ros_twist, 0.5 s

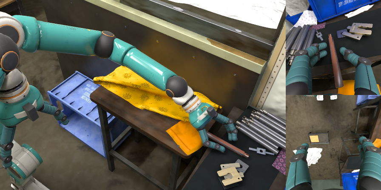R 432 80 256, 0 0 -100, 0 100 0, 126, tips 0 -75 146, 12 74 147, -12 74 147. L 742 497 23, 86 -3 -50, -19 -95 -26, 33, tips 0 25 146, 12 -25 146, -12 -25 146. Camera 839 -62 778, -42 54 -73, 80 60 0

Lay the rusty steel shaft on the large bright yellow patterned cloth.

right_twist: {linear: {x: 0.000, y: 0.000, z: 0.000}, angular: {x: 0.00, y: 0.00, z: 0.00}}
right_gripper: {position: 0.126}
right_thumb: {thumb_x: 0.000, thumb_y: 0.000, thumb_z: 0.000}
right_index: {index_x: 0.000, index_y: 0.000, index_z: 0.000}
right_middle: {middle_x: 0.000, middle_y: 0.000, middle_z: 0.000}
left_twist: {linear: {x: 0.003, y: 0.001, z: -0.010}, angular: {x: 0.00, y: 0.00, z: 0.00}}
left_gripper: {position: 0.023}
left_thumb: {thumb_x: 0.000, thumb_y: -0.010, thumb_z: -0.001}
left_index: {index_x: 0.000, index_y: 0.011, index_z: 0.000}
left_middle: {middle_x: 0.000, middle_y: 0.011, middle_z: 0.000}
